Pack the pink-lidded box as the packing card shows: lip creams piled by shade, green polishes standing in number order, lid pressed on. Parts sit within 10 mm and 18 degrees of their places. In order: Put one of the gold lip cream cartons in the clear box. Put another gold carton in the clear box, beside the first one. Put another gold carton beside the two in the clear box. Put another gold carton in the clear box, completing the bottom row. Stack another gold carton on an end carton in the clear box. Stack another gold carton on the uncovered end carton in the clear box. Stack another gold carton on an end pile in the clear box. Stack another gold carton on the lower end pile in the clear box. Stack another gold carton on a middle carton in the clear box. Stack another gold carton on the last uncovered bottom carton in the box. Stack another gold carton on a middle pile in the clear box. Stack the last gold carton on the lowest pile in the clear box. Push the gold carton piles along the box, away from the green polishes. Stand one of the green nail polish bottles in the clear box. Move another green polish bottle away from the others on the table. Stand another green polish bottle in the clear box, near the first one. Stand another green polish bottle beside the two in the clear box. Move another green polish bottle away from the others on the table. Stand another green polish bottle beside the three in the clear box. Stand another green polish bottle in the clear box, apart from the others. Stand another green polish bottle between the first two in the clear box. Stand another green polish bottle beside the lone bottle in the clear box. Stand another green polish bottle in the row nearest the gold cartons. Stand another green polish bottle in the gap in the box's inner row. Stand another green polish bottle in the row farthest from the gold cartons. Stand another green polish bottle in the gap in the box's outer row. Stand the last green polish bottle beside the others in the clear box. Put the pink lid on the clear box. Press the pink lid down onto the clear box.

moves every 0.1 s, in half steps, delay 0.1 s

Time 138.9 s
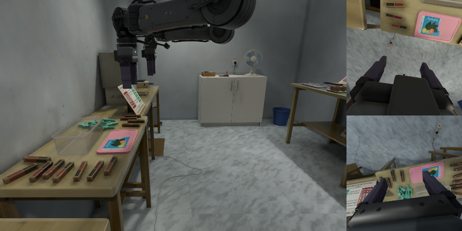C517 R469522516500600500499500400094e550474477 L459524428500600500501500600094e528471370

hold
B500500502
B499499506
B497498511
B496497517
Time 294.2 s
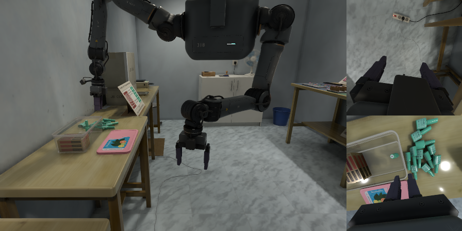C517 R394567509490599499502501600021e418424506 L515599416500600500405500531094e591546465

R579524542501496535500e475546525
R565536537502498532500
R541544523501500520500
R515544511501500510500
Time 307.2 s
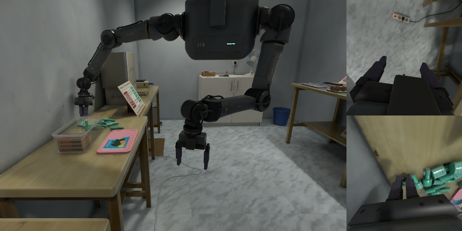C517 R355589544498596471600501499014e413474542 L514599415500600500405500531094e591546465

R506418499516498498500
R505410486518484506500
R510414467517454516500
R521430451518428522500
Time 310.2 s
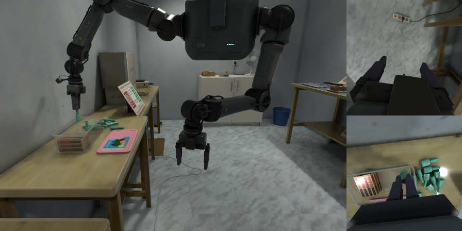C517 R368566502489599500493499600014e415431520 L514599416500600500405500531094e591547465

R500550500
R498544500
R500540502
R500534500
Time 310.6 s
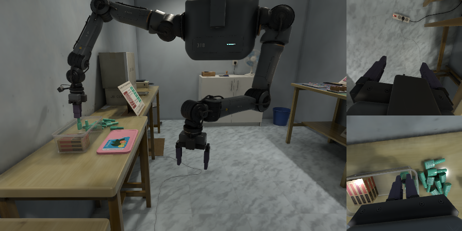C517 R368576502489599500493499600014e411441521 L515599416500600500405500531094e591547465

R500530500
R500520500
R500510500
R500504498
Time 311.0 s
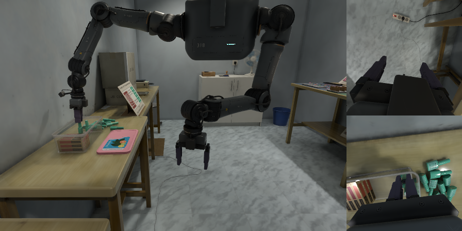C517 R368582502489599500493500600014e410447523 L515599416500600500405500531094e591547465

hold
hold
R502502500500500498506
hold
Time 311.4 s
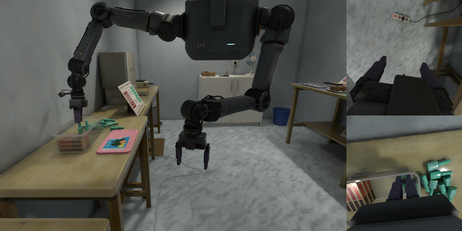C517 R368582502489599500493499600014e410448523 L514599416500600500405500531094e591547465

hold
hold
hold
R500502500
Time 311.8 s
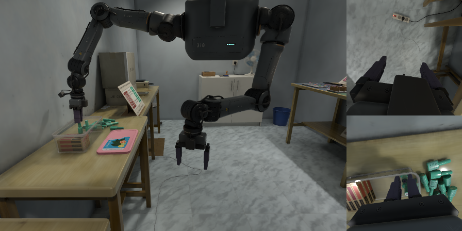C517 R368582501490599500493500600020e410448523 L515599416500600500405500531094e591547465

R500498500
R501480498
R505460495e508456483
R511436495
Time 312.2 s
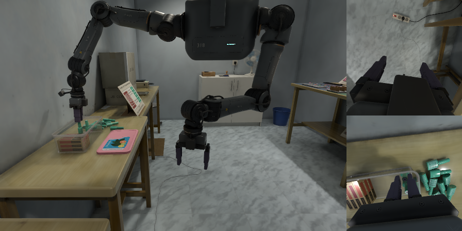C517 R368580501489599499493500600020e410447522 L515599416500600500405500531094e591547465

R524422498498502499500
R556444517489504497500
R588478538482504494500
R605502548480504493500
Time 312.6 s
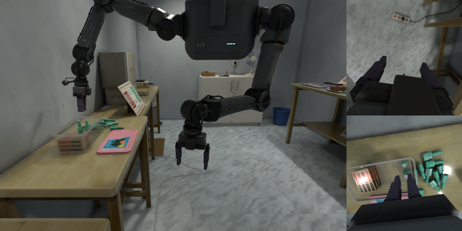C517 R377566503490599494495505600020e415431522 L514599415500600500405500531094e591546465

R607510547478504493500e515478527
R604512546478504493500e508492525
R602514546479504491500
R595526542480504493500
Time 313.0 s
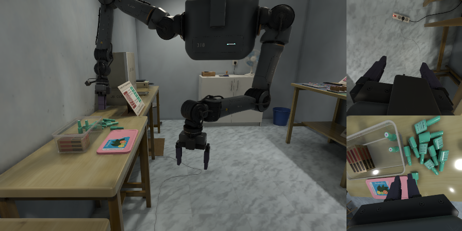C517 R401568514495597478499522598020e418425529 L515599416500600500405500531094e591546465

R585540536482504494500
R564546525486502495500
R539542517493500496500
R518528508
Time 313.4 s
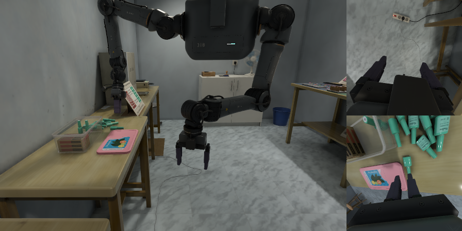C517 R417577521499594467502533594020e416434536 L515599416500600500405500531094e591546465

R507514504498500499500
hold
hold
R500500500
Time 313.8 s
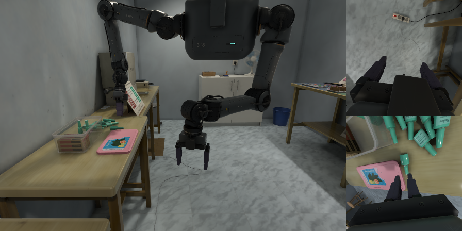C517 R419580521500594466502534594020e414439537 L515599416500600500405500531094e591546465

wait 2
R501512498
R500528494
R502544491500502500500
R503552489
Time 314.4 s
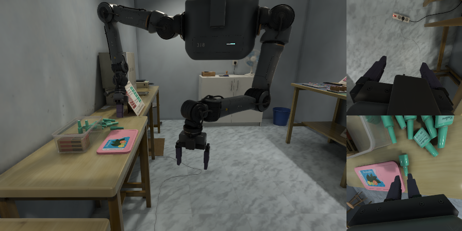C517 R419584520500594466502534594020e414442538 L514599416500600500405500531094e591546465

R503548489
R502540491
R499532490
R499528490
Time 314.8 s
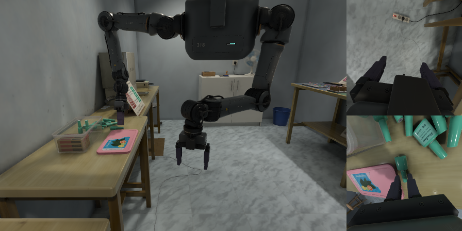C517 R420594518499594466503534594020e412453540 L515599416500600500405500531094e591546465

R500522492
R500514494
hold
hold
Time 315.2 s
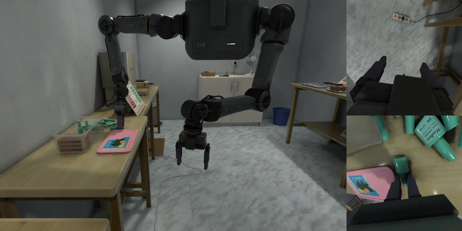C517 R420598517499594466503534594020e412458541 L515599416500600500405500531094e591546465

R498502500500500502496
hold
R500500500500500500496
R500500498500500500496
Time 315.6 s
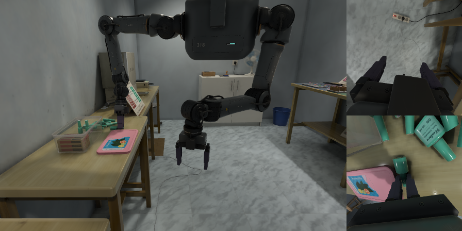C517 R420598517499594466503534594016e412458541 L515599416500600500405500531094e591546465

hold
R500500500500500500496
R500498500
R500482500
R500462500500500500505
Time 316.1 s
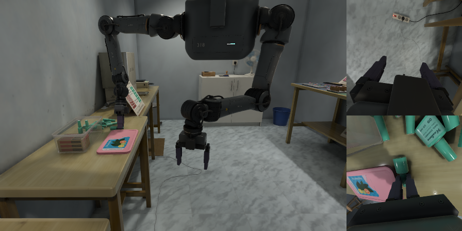C517 R420598517499594466503534594015e412458540 L515599416500600500405500531094e591546465

R498434500
R498410500
R498394500
R501394504500498498500
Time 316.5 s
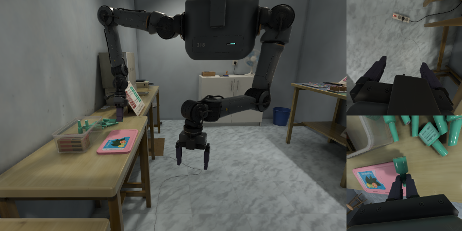C517 R419584517498594466503534594015e413443538 L515599416500600500405500531094e591546465

R507422519502484500500
R513458536504468501500
R521512559507448502500
R523556575507434502500
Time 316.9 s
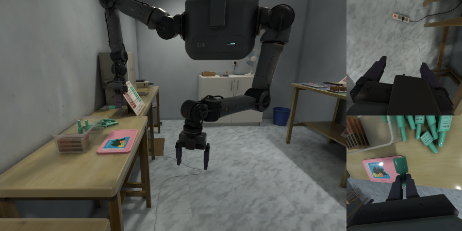C517 R421567521502595468491532594014e419426533 L514599416500600500405500531094e591546465

R524574579507432502500
R523570575506438500500
R519562557504452499500
R511554536500468500500
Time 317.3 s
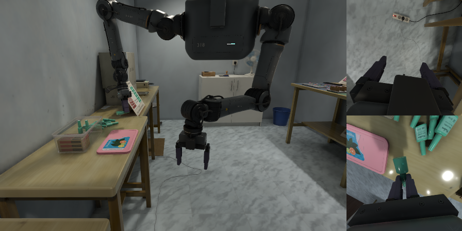C517 R426581537515596477447528580014e413440534 L515599416500600500405500531094e591546465

R504548517500482500500
R502542508
R500540502
R500536500
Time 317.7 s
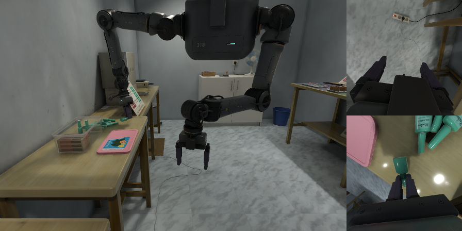C517 R428592542519596480435528570014e412451538 L515599416500600500405500531094e591546465

R500526500
R498514500
R500504498500498500500
R500500498
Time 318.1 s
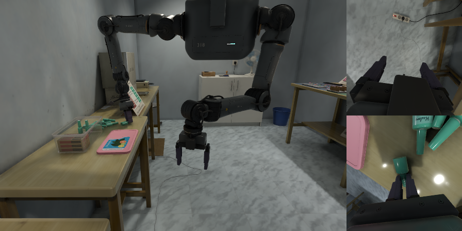C517 R428598543519596480435528571014e412457539 L515599416500600500405500531094e591546465

R500500500
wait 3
R500500500500500500514
hold
hold
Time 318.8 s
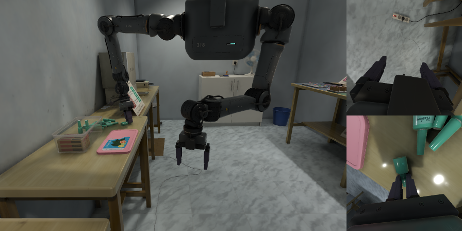C517 R428598543519596480434528570014e412457540 L515599416500600500405500531094e591546465

hold
hold
hold
R500488500
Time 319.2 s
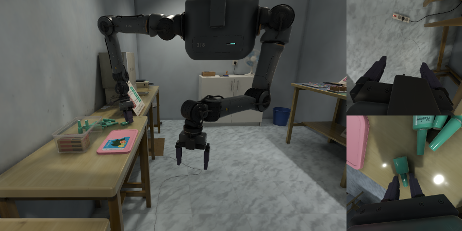C517 R428598543519596480434528570028e412457540 L515599416500600500405500531094e591546465

R500470500
R500450502499502504500
R503434505497502513500
R511436510496502524500
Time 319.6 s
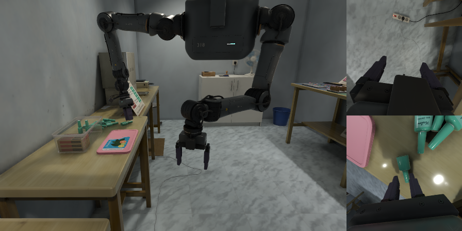C517 R428592543518596480434527570028e412451538 L515599416500600500405500531094e591546465

R516456513494504534500
R516476513492506541500
R516484515492506541500
R514488513495504536500
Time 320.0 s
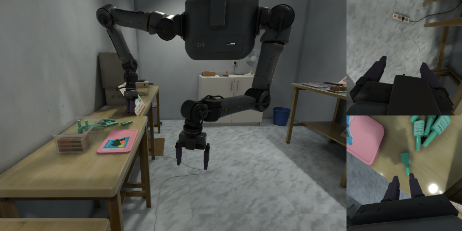C517 R430581545493597475431513571028e412447537 L514599416500600500405500531094e591546465

R511494512495502528500
R508498508497502519500
R503498503499502511500
R500500500
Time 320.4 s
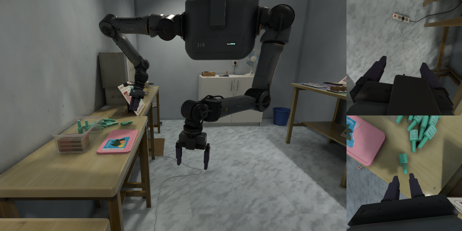C517 R433579548472592473431501573028e412458542 L515599416500600500405500531094e591546465

hold
hold
hold
hold
hold
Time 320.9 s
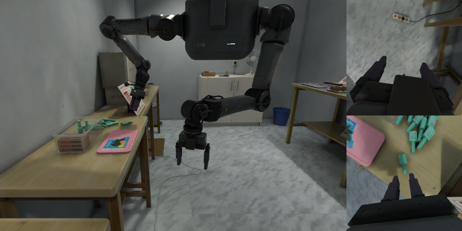C517 R433579548471592473432500573028e412459543 L515599416500600500405500531094e591546465

R500510498498500500496
R497520497
R495526495
R495528495500498500500
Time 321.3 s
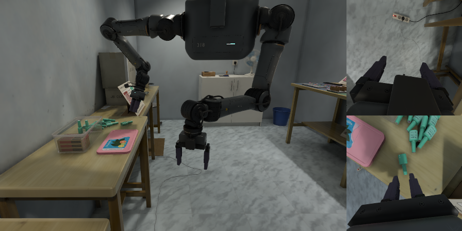C517 R432582547471591472432501573024e413461543 L515599416500600500405500531094e591546465

R495530497502498500496
R495530497
R492530494
R492532492
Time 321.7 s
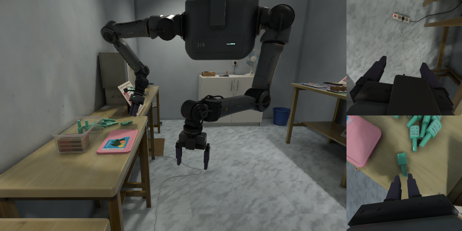C517 R431589546471592472431500572020e413465544 L515599416500600500405500531094e591546465

R492532492
R490532492
R492526492
R494516493
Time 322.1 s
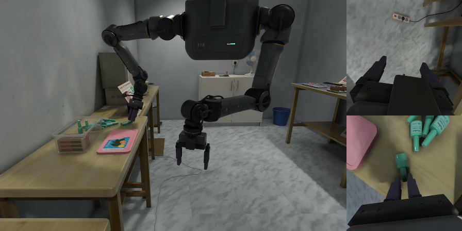C517 R429596544471591472431500572020e413469545 L515599416500600500405500531094e591546465

hold
R500502500
hold
hold
R500500500500500500497
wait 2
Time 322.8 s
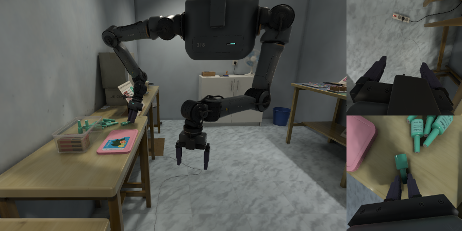C517 R429598544471592472431500572020e413471545 L515599416500600500405500531094e591546465

R500500500500500500496
hold
R500500500500500500497
hold
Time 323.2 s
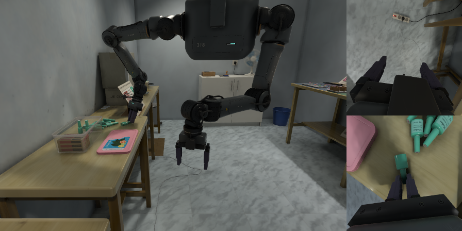C517 R429598544471592472431500572014e413471545 L515599416500600500405500531094e591546465

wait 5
R500496500
R500482500
R500464500
R498442500
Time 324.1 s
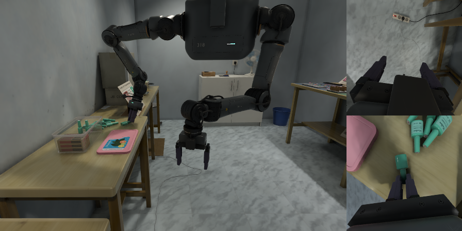C517 R429596544471592472431500572014e413469545 L515599416500600500405500531094e591546465

R500426500501498498500
R498416500501500498500
R495414497503502497500
R478418485504510491500
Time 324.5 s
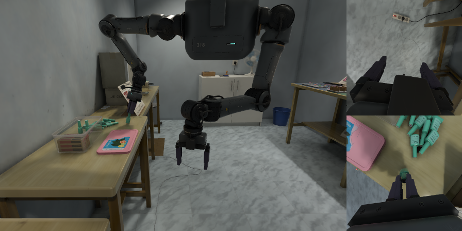C517 R429580544472592473431500572014e412455541 L515599416500600500405500531094e591546465

R455426470502522483500
R435442455503532479500
R420454446508540475500
R415460441510544475500
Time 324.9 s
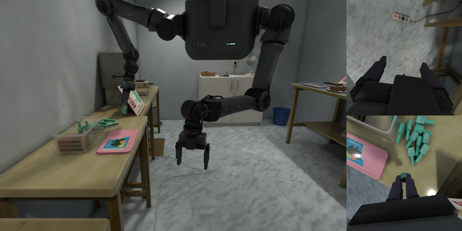C517 R420565538479595479443505582014e416430528 L514599416500600500405500531094e591546465

R413464442511544477500
R414474443513544478500
R418484446514544480500
R432492453511536485500
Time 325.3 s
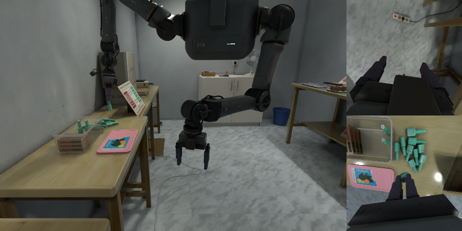C517 R401557525492599492474505596014e423415516 L515599416500600500405500531094e591546465

R452496467508526490500
R473500482505514495500
R488502493501506498500
R497502497
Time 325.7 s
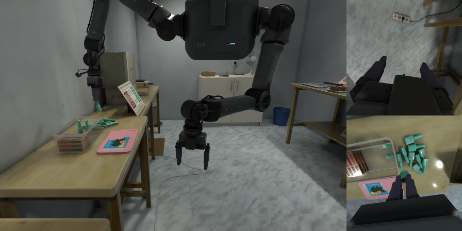C517 R390556517500600500494500600014e422416513 L514599416500600500405500531094e591546465

hold
hold
hold
hold
R490500486500500502497
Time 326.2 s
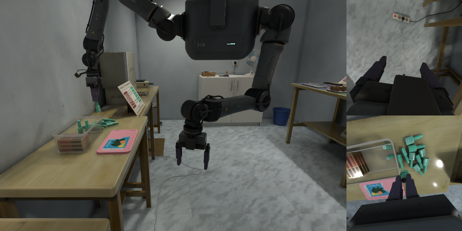C517 R389556517500600500495500600014e422417513 L515599416500600500405500531094e591546465

R478500470501502506496e500502484
R467498453501502510509e498504478
R458498438501502512500e498506476
R452500432501502512500
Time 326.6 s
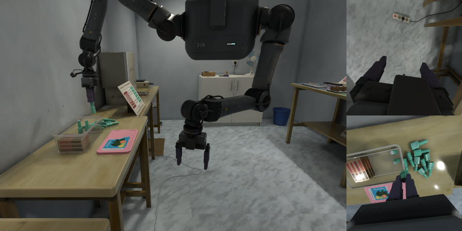C517 R385556511496600500496500600014e422417510 L515599416500600500405500531094e591546465

R454500431501502512500
R461504442501502512500
R471512458500500508500
R484522479499500504500
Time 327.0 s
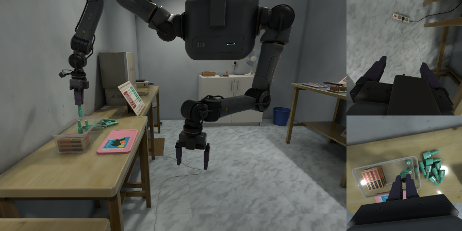C517 R375557495486599501498498600014e421420505 L514599416500600500405500531094e591546465

R496530493
R500542498e483534492
R500552500
R500554502
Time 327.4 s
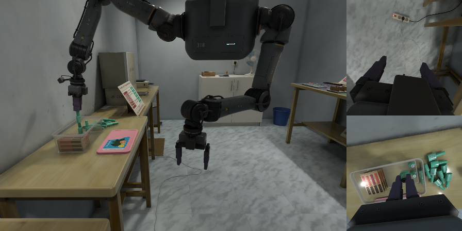C517 R373565494485599501498499600014e417427504 L515599416500600500405500531094e591546465

R500554502
R500550500
R502544500
R500536500e490532494
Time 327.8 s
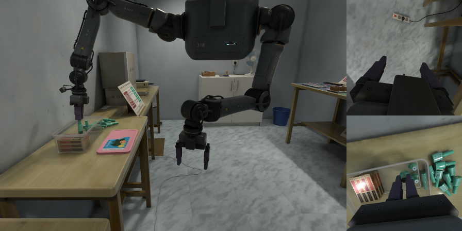C517 R373577494485599501498499600014e413437504 L515599416500600500405500531094e591546465

R498530500
R500522498
R500514500
hold
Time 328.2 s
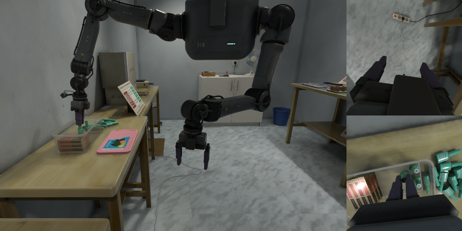C517 R373583494485599501498499600014e411443504 L515599416500600500405500531094e591546465

hold
hold
R502500500500500500515
R502500500500500500506
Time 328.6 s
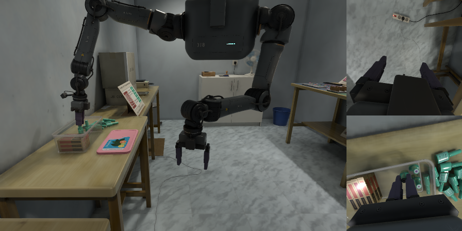C517 R373583494485599501498499600014e411444504 L515599416500600500405500531094e591546465

hold
hold
hold
hold
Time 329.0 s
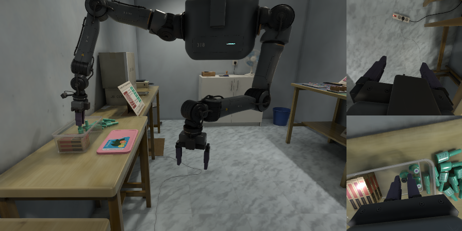C517 R373583494485599501498499600020e411444504 L515599416500600500405500531094e591546465

R500490500
R500468500
R500442502
R504418509499500496500
